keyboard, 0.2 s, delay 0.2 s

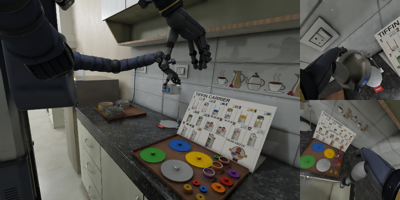R 91 -1 444, 0 100 0, 90 0 44, 96, tips 15 -12 123, 21 106 124, 4 106 125, -13 107 122, -28 104 102. L 157 147 1024, 4 100 3, -79 5 -61, 96, tips 17 22 117, 22 -117 117, 4 -116 120, -12 -113 118, -28 -108 100. Base. Camera 426, 1 23 97, 100 -4 0

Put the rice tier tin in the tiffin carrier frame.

-
